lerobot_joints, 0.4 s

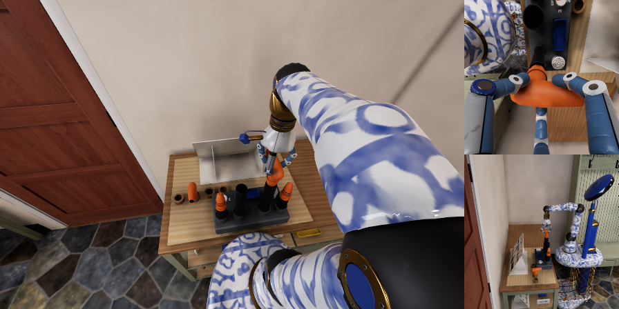R joints 14 -15 5 115 1 80 24, 331 -36 376, -1 0 -100, 84 -54 -1, 41, tips 0 -27 145, 21 13 145, -29 16 146. Torso joints 534. Base. Camera 19 138 779, 68 -11 -73, -16 -99 0
{"j1.pos": 13.7, "j2.pos": -14.7, "j3.pos": 5.0, "j4.pos": 114.9, "j5.pos": 1.2, "j6.pos": 80.1, "j7.pos": 23.5, "grip.pos": 29, "thumb_x.pos": 0.0, "thumb_y.pos": -27.3, "thumb_z.pos": 145.4, "index_x.pos": 20.9, "index_y.pos": 13.2, "index_z.pos": 145.1, "middle_x.pos": -28.7, "middle_y.pos": 16.1, "middle_z.pos": 146.3, "t1.pos": 534.4, "forward.pos": 0.0, "left.pos": 0.0, "turn_left.pos": 0.0}

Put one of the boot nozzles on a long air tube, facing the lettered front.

{"j1.pos": 13.5, "j2.pos": -14.3, "j3.pos": 5.0, "j4.pos": 117.3, "j5.pos": 1.2, "j6.pos": 77.5, "j7.pos": 23.1, "grip.pos": 18, "thumb_x.pos": -1.0, "thumb_y.pos": -19.6, "thumb_z.pos": 142.6, "index_x.pos": 16.6, "index_y.pos": 15.1, "index_z.pos": 144.1, "middle_x.pos": -13.1, "middle_y.pos": 3.7, "middle_z.pos": 139.4, "t1.pos": 534.4, "forward.pos": 0.0, "left.pos": 0.0, "turn_left.pos": 0.0}
